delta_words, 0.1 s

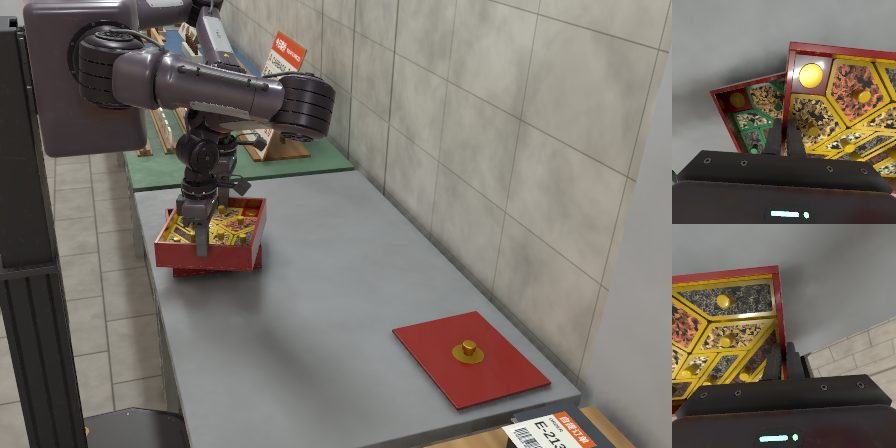R -245 671 1223, 0 100 0, -3 0 -100, 7. L -237 673 1460, 0 100 0, -3 0 -100, 7. Base. Camera 795, 2 44 90, 100 -4 0

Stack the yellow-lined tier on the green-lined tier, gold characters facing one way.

R left 1 up 2 away 1 tipaway 0 close 7 L up 2 near 1 tipaway 0 close 7 B506488562
